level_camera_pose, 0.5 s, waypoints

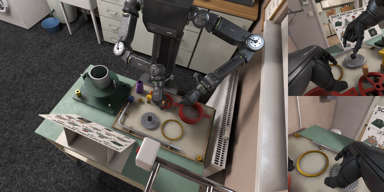R 144 842 498, 41 89 -20, -37 -4 -93, 30, tips 13 10 104, 13 69 105, 5 37 63, -8 34 56, -18 33 50. L 248 846 530, -54 84 7, 50 26 83, 30, tips 13 -10 105, 13 -69 105, 5 -37 63, -8 -34 55, -18 -33 50. Base. Camera 981, 3 83 55, 100 -4 0
R536711374541589480463496407030t500500500i500500500m500500500r500500500l500500500 L562712382446584507550526583030t500500500i500500500m500500500r500500500l500500500 B500500500

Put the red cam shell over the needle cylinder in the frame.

R562724386550584478459500409029r500500499 L599720370446581524541501591030
